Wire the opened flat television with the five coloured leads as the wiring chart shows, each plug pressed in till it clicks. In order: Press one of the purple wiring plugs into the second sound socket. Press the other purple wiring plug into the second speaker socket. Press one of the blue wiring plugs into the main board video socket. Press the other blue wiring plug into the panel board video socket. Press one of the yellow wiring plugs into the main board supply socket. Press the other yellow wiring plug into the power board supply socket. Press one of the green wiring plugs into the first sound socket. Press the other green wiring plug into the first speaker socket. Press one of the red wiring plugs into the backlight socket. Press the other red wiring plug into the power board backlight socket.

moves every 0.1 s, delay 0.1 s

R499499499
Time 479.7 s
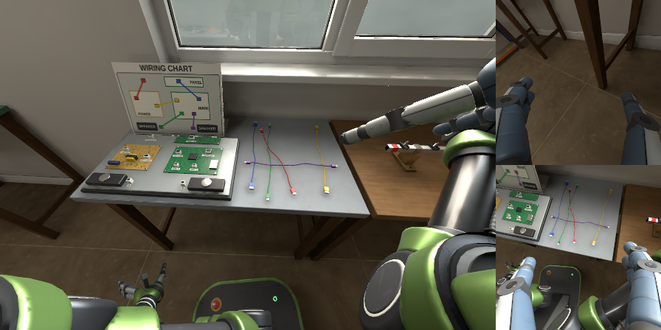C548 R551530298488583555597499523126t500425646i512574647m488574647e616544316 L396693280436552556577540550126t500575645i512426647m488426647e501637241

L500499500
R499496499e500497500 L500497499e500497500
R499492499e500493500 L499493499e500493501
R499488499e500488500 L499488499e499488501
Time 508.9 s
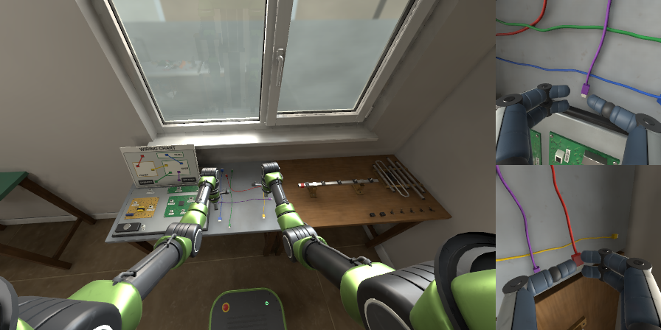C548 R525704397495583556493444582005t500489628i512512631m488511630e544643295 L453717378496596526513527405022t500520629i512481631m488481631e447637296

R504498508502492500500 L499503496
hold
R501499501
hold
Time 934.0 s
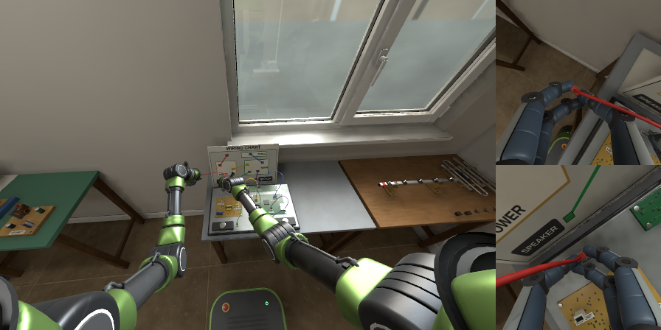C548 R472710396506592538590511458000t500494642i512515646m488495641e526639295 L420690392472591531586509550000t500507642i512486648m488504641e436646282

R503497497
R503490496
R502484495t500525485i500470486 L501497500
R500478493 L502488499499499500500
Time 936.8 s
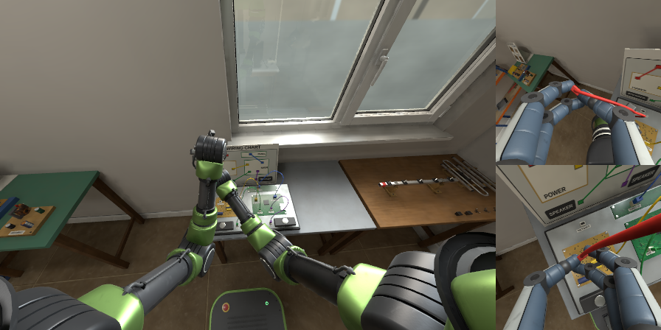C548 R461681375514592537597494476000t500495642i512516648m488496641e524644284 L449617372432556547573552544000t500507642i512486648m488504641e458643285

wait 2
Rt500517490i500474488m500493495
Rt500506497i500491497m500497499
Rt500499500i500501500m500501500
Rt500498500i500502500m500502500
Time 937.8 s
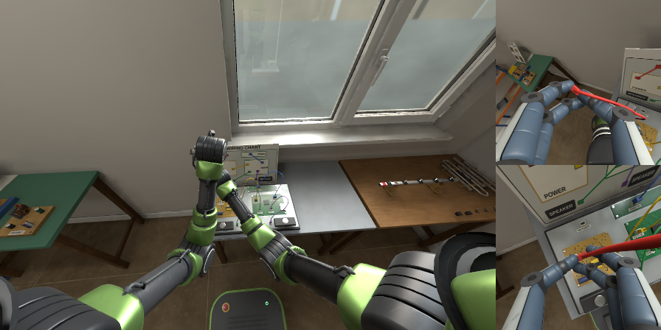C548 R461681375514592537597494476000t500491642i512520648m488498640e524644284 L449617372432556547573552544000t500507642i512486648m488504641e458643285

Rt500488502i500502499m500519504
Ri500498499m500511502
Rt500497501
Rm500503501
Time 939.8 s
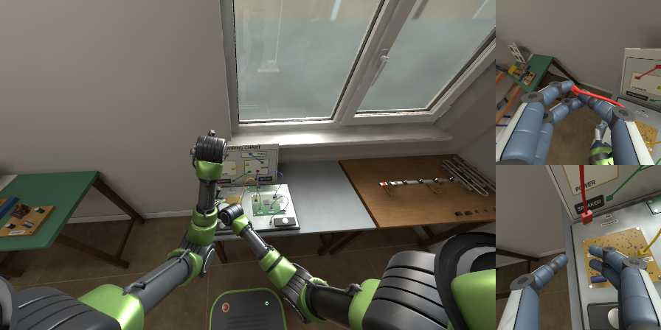C548 R456689362480570568597526501030t500476646i512524646m488523647e543655260 L449617372432556547573552544000t500507642i512486648m488504641e458643285

R517497484512502506500
R512497490508502504500
hold
R502499497
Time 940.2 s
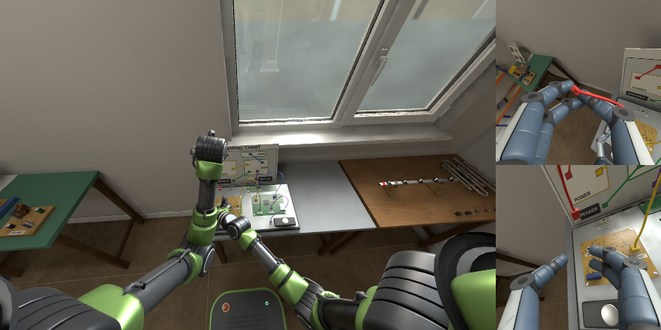C548 R461688357477558578594533503030t500476646i512524646m488523647e550656252 L449617372432556547573552544000t500507642i512486648m488504641e458643285

hold
hold
hold
hold
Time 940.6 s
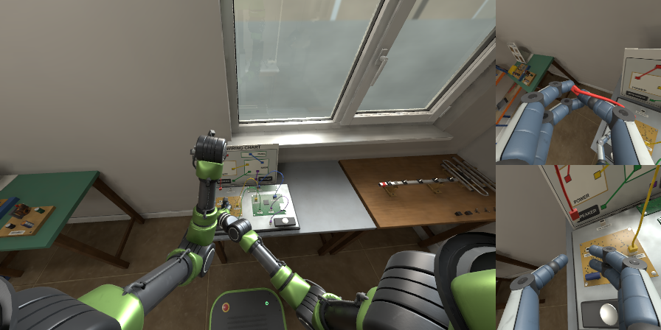C548 R462688357477557579594534503030t500476646i512524646m488523647e551656251 L449617372432556547573552544000t500507642i512486648m488504641e458643285

hold
hold
R499500499
hold
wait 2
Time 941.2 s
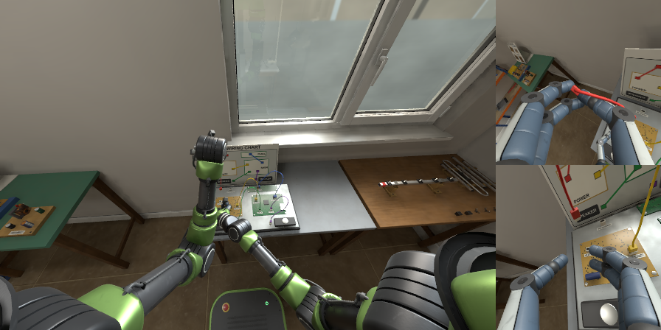C548 R462688357477557579594534503030t500476646i512524646m488523647e551656251 L449617372432556547573552544000t500507642i512486648m488504641e458643285

R501499503496500500500
R502499507491500501500
R503496514485501501500
R504493520481501502500
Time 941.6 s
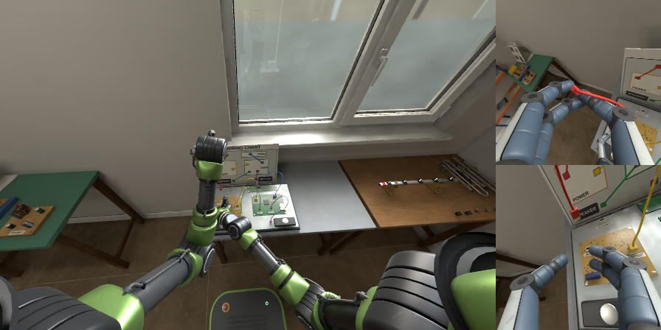C548 R462688358476561576594535501030t500476646i512524646m488523647e550656252 L449617372432556547573552544000t500507642i512486648m488504641e458643285

R505485525478501501500
R505478529476500501500
R503474531476499499500
R502476530476498497500
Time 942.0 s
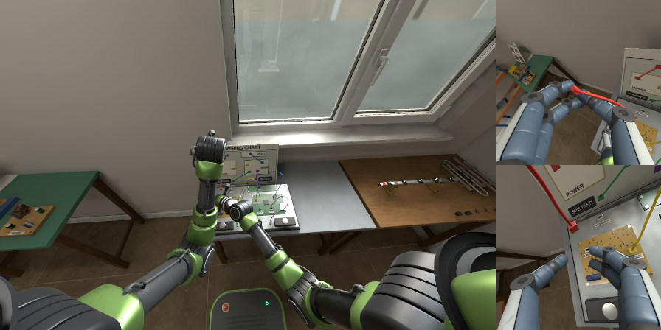C548 R463684367476578557593535492030t500476646i512524646m488523647e543655263 L449617372432556547573552544000t500507642i512486648m488504641e458643285

R502485525479498495500
R501494518482498494500
R501502512486498495500
R500504508490498496500
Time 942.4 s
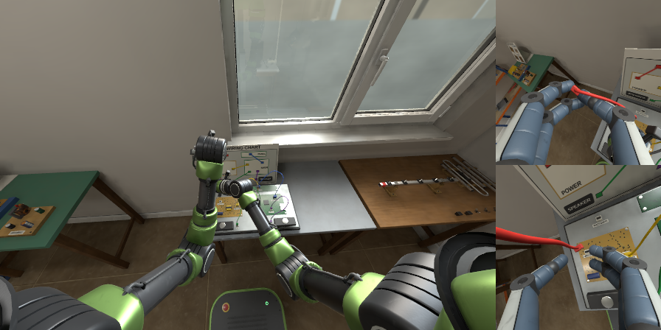C548 R463681373479590539595528487030t500476646i512524646m488523647e536650276 L449617372432556547573552544000t500507642i512486648m488504641e458643285

R500503504494499497500
hold
hold
hold
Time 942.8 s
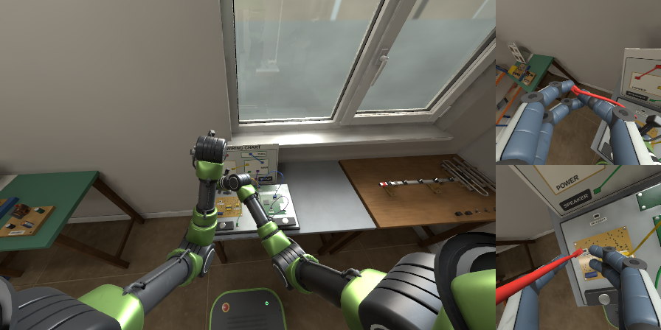C548 R463682374481592534596525487030t500476646i512524646m488523647e535649279 L449617372432556547573552544000t500507642i512486648m488504641e458643285

hold
R500500501500499499500t500504500i500495500m500495500
R500500502500498499500
R500500502t500501500i500499500m500499500
Rt500506498i500496499m500496499
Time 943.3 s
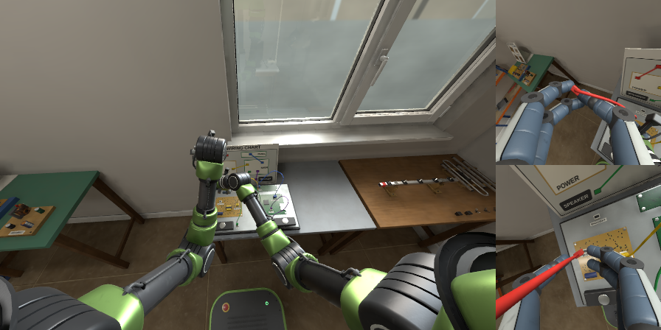C548 R463682375482592534596524488023t500479646i512520646m488519647e534648280 L449617372432556547573552544000t500507642i512486648m488504641e458643285

R500500500500499500500t500501500i500498500m500499500
Rt500505499i500496499m500496499
Rt500508497i500494498m500493498
Rt500499501i500501501m500501501
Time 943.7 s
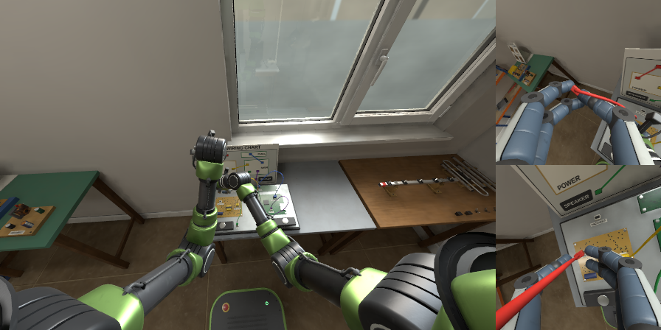C548 R463682375481592534597524489014t500485644i512516645m488516646e534648280 L449617372432556547573552544000t500507642i512486648m488504641e458643285

Rt500500501i500499501m500499501
R501498498501500500500t500500502i500498501m500498501
R502498497t500503500i500496500m500495500
R502498497501499500500t500504500i500495500m500495500
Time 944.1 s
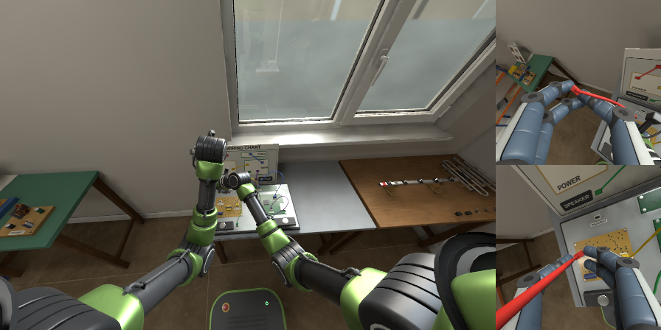C548 R463682375481592534597524489012t500485645i512515646m488514647e534648280 L449617372432556547573552544000t500507642i512486648m488504641e458643285

Rt500504500i500496500m500495500
Rt500499500i500501500m500495500
Rm500495500
Rm500495500
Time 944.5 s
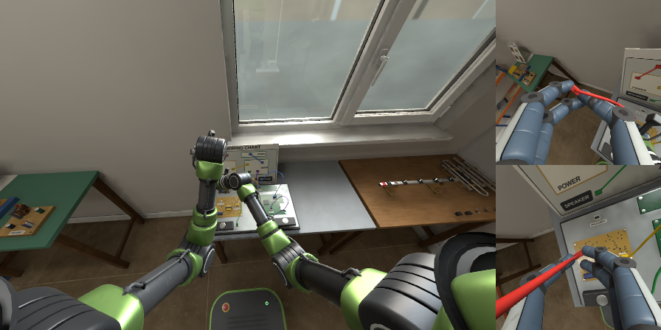C548 R464682375481592534597524490008t500486645i512514647m488508647e535649280 L449617372432556547573552544000t500507642i512486648m488504641e458643285

R500499499t500512495i500490496m500493496
Rt500524488i500481492m500485491
Rt500501500i500498500m500498500
Rt500508496i500487495m500494498
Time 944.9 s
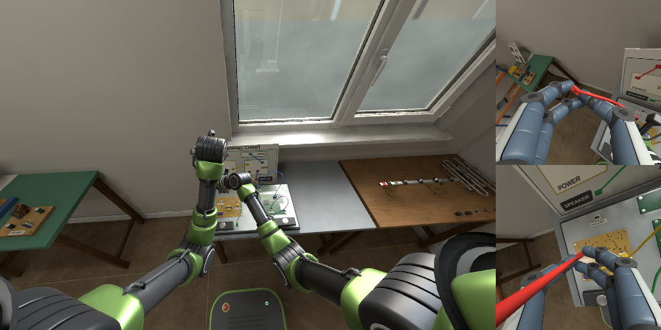C548 R464682375481592534597524490000t500492643i512514647m488499643e535649280 L449617372432556547573552544000t500507642i512486648m488504641e458643285

Rt500518490i500477489m500486493
Rt500524485i500474486m500482489
Ri500474486
Rt500522487i500473486m500486491
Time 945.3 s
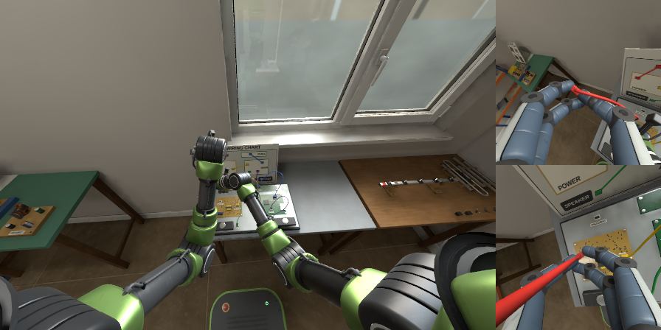C548 R464682375481592534597524490000t500492642i512514646m488496642e535648280 L449617372432556547573552544000t500507642i512486648m488504641e458643285

hold
hold
Rt500511495i500486494m500493496
Rt500500499i500499500m500499500
Rt500499500i500501500m500501500
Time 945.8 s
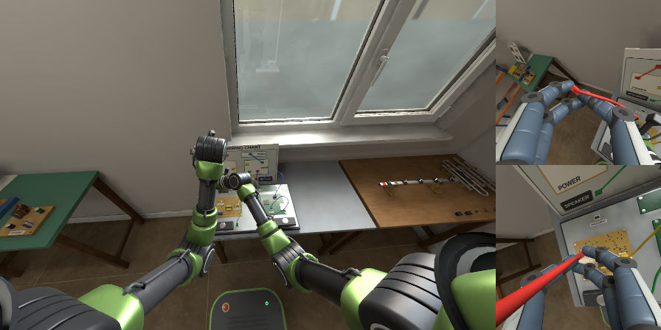C548 R464682375481592534597524490000t500491643i512514647m488496642e535648280 L449617372432556547573552544000t500507642i512486648m488504641e458643285

Rt500498500i500503500m500503500
Rt500498500i500503500m500504500
Rt500494501i500505500m500512502
Rt500494502m500517503
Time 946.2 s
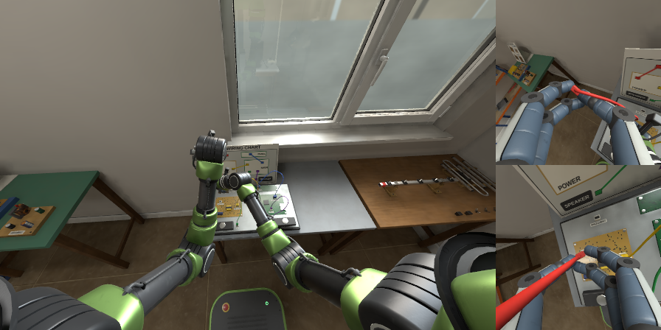C548 R464682375481592534597524490005t500487643i512518647m488501643e535648280 L449617372432556547573552544000t500507642i512486648m488504641e458643285

Rt500494502i500501500m500516503
Rm500511502
Rt500497501
Rm500503501
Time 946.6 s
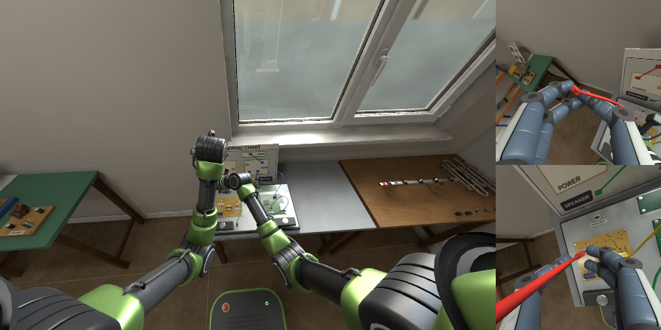C548 R464682375481592534597524490019t500482645i512520647m488516646e535648280 L449617372432556547573552544000t500507642i512486648m488504641e458643285

R500500499
R500501499
Rm500501500
hold
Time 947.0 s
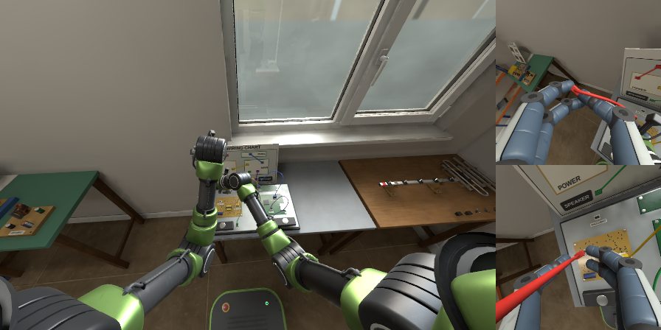C548 R464682375481592534597524490021t500480645i512519647m488518646e535648280 L449617372432556547573552544000t500507642i512486648m488504641e458643285

R500500499
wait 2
R501500499t500504500i500494500m500496500
R502500499
Rt500504500i500494499m500496500
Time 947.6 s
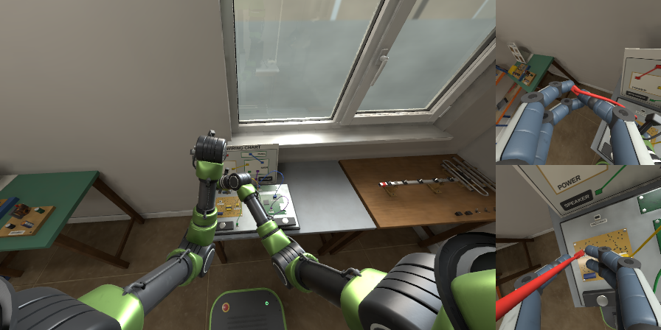C548 R464683375481592534597524490017t500482645i512517647m488517646e535648280 L449617372432556547573552544000t500507642i512486648m488504641e458643285

Rt500504500i500494499m500495500
Rt500504500i500495500
Rt500502500i500498500m500495500
Rt500499500i500501500m500495500
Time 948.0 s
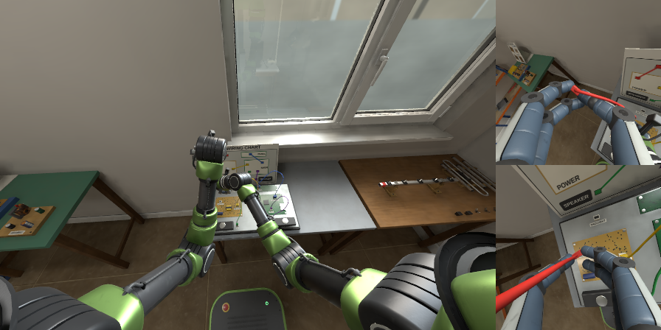C548 R464683375481592534597524490009t500486646i512512647m488512646e535649280 L449617372432556547573552544000t500507642i512486648m488504641e458643285

Rm500495500
Rm500495500
Rt500501500i500498500m500500499
Rt500513495i500489496m500492496
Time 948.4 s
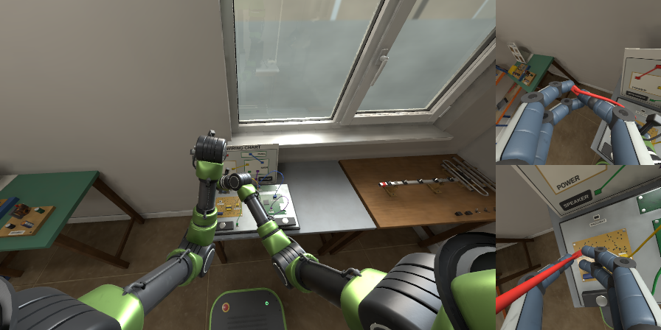C548 R464683375481592534597524490008t500485646i512513647m488507646e535649280 L449617372432556547573552544000t500507642i512486648m488504641e458643285

Rt500524488i500481491m500484491
Rt500529482i500475486m500479488
Rt500525485i500473486m500485492
Rt500522487i500470484
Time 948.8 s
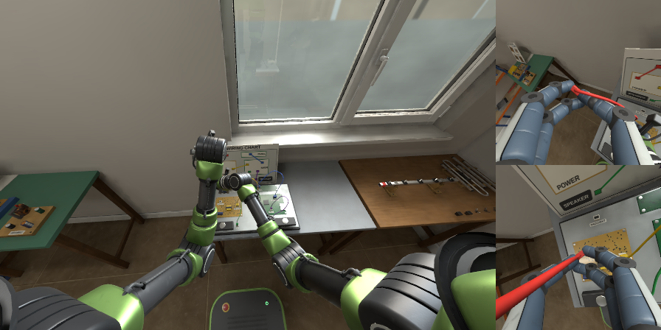C548 R464683375481592534597524490000t500493642i512514647m488497641e535649280 L449617372432556547573552544000t500507642i512486648m488504641e458643285

Rt500521488
hold
L500499499
R499501499500502497500 L497501499500500499500
R499502500499504493500 L493503500500499498500
R497503502499508488500 L488507501499498496500
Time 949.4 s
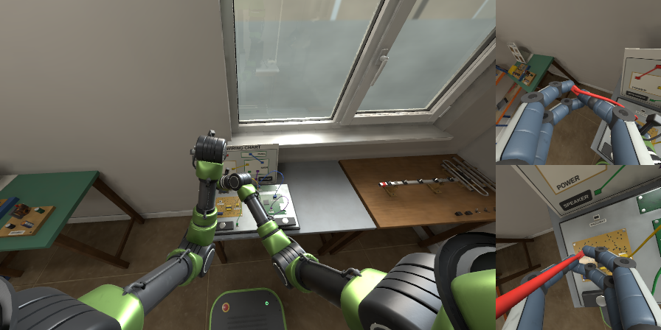C548 R464683375483592534597522489000t500492642i512514647m488496641e534648280 L448617372432556547573552544000t500507642i512486648m488504641e457643285

R497503503499511484500 L483511503498497494500
R497501505501514483500 L479517506497496492500
R498500506502516483500 L476523508496497490500
R501501507502516485500 L472531510494497488500
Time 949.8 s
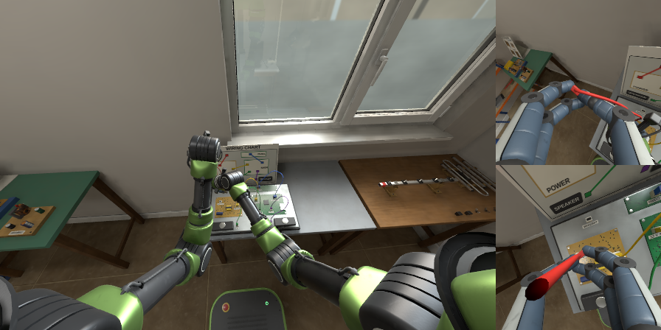C548 R464684376501594534597507478000t500492642i512514647m488496641e528646283 L443621373434562543575548545000t500507642i512486648m488504641e454643286

R504504507500516487500t500520489i500469483 L468538512494498486500
R507508508499514491500 L466544515494498484500
R509510510499512495500 L465547517495498483500
R510511511500510498500 L467550518497498482500
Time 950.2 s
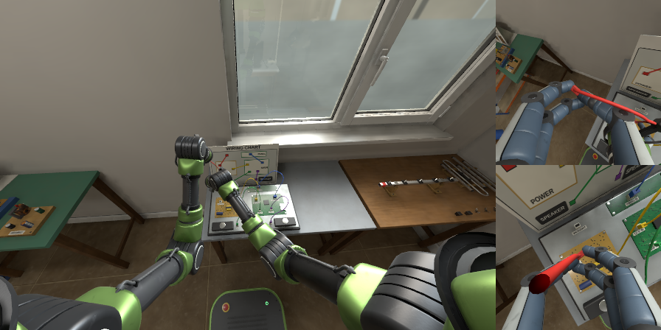C548 R465686379519593533592494462000t500492642i512514647m488496641e524643286 L434633377443573537580540544000t500507642i512485648m488504641e446644285

R510511512501508500500 L470552517498497482500
R510512512501507501500 L475554517499497482500
R510513512501507501500 L480556516499496483500
R509515511501506501500 L485557516499496484500
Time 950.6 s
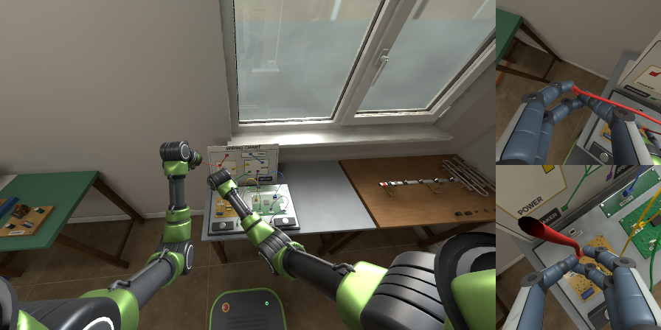C548 R468689382523592531589494455000t500492642i512514647m488496641e523642287 L426648382455583534585527546000t500507642i512485648m488504641e441645283

R508516510501506500500 L490559516499497486500
R507517508501505500500 L493560515500497489500
R506517507501504500500t500520490i500468482 L494561513500498492500
R505516506501504500500 L495558510501498494500
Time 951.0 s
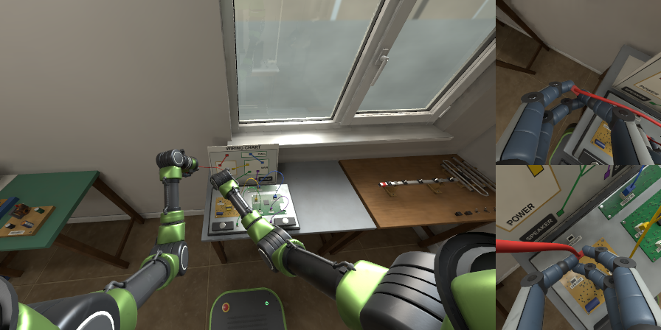C548 R471695386524592530585494448000t500492642i512514647m488496641e523640290 L421669388469590531586513549000t500507642i512485648m488504641e437646282

R505515505 L495554507
R504513503500502501500 L496545505
R503511502 L497536503500500500500
R502506500500501500500 L499523501
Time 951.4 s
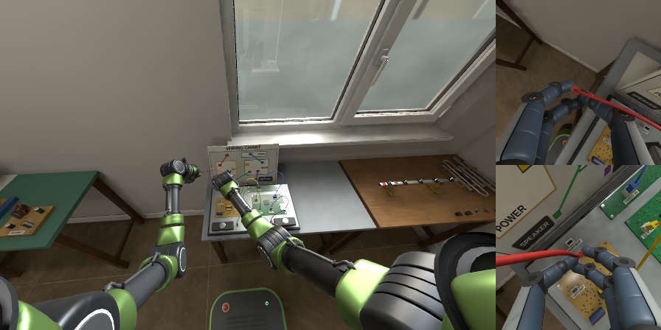C548 R472700387525592530584495446000t500491643i512513647m488496641e523639291 L420686391472591531586509550000t500507642i512485648m488504641e436646281

hold
R501500499
hold
hold
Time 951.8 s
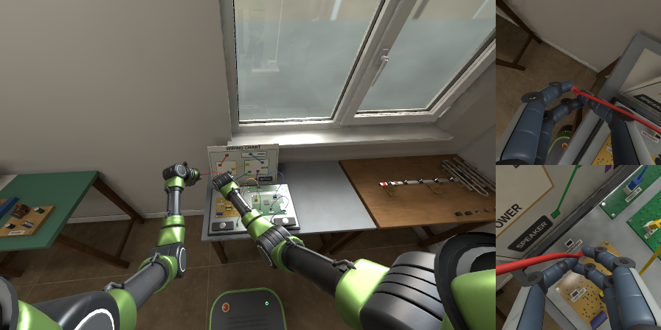C548 R472701388526592529583494445000t500491643i512513647m488496641e523639291 L419690391472591530586510550000t500507642i512485648m488504641e436646280

hold
hold
hold
R502499500i500468481
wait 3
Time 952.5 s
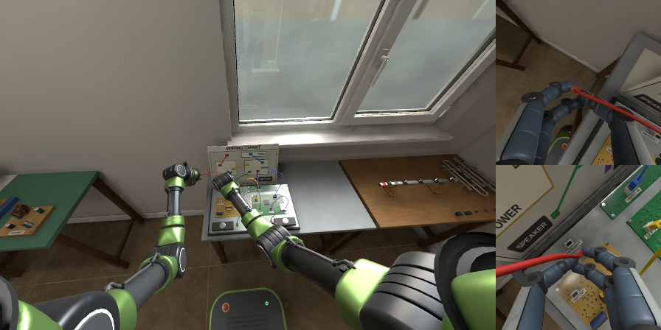C548 R472701388526592529583494445000t500491643i512513647m488495641e523639291 L419690391472591530586510550000t500507642i512485648m488504641e436646280

R501502504500498503500
R501505509500497505500
R501509514500495506500
R500510516500495507500
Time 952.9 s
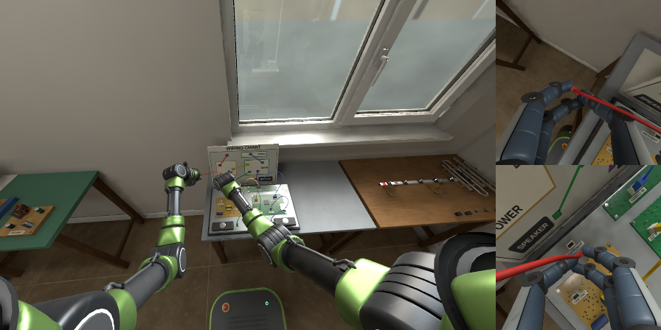C548 R472703390522593530585497447000t500491643i512513647m488495641e523639293 L419690391472591530586510550000t500507642i512485648m488504641e436646281

R501511514
R501511510
R502508505
R502505502
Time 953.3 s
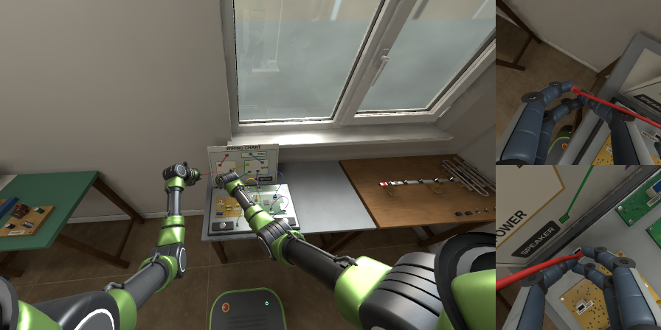C548 R472706394517594530587501450000t500491643i512513647m488495641e523636296 L419690391472591530586510550000t500507642i512485648m488504641e436646280

R502503501 L500499499
R501502502
R499501501
R498501501
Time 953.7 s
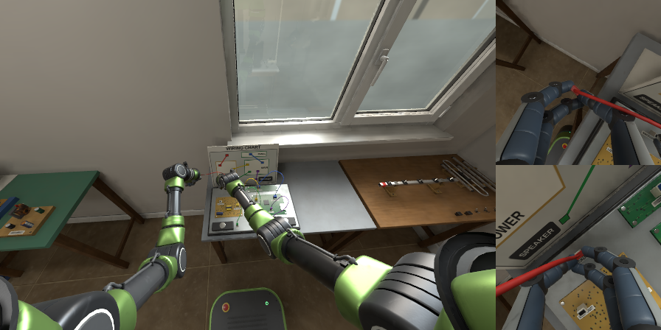C548 R472708395517594530587501450000t500491643i512513647m488495641e523635297 L419690391472591530586510550000t500507642i512485648m488504641e436646281

R497500498t500521490i500468480
R498500496
R500500495
R502500495
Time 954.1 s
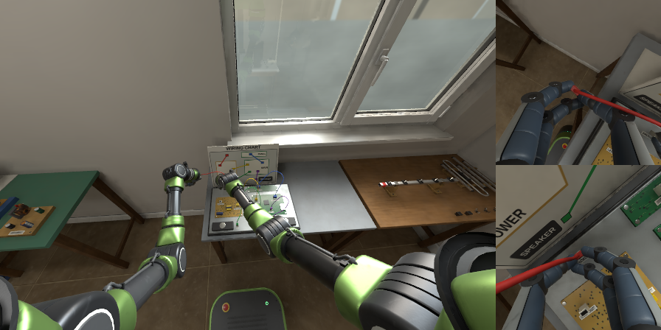C548 R471708395517594530587501450000t500490644i512512646m488495641e522635298 L419690391472591530586510550000t500507642i512485648m488504641e436646280

R504501496
R505501497
R505501499
R504501501
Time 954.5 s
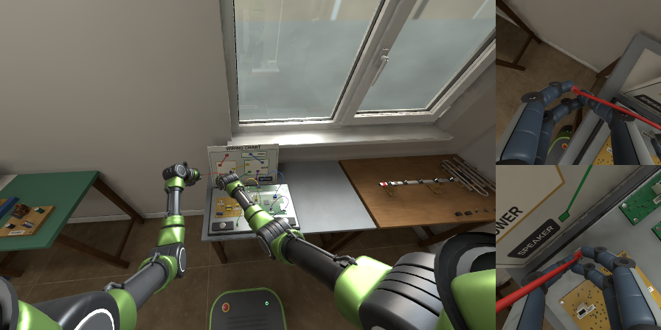C548 R472708394516594531587501450000t500490644i512512646m488495641e523636296 L419690391472591530586510550000t500507642i512485648m488504641e436646280

R502501503
R501501503
R499501502
R498502501
